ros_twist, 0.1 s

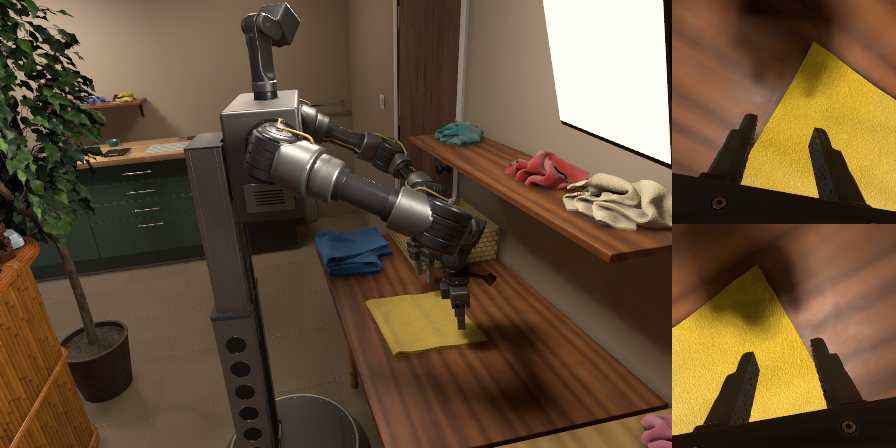R 523 -197 82, 11 -2 -99, -19 -98 -1, 46. L 491 52 81, 10 4 -99, 40 -92 0, 46. Base. Camera 150 -1174 822, 5 92 -40, 100 -8 -6

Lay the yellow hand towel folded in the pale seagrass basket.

right_twist: {linear: {x: -0.028, y: 0.002, z: 0.000}, angular: {x: 0.02, y: 0.06, z: -0.62}}
right_gripper: {position: 0.049}
left_twist: {linear: {x: -0.030, y: -0.007, z: -0.003}, angular: {x: 0.05, y: 0.07, z: 0.65}}
left_gripper: {position: 0.049}
cmd_vel: {linear: {x: 0.000, y: 0.000}, angular: {z: 0.00}}
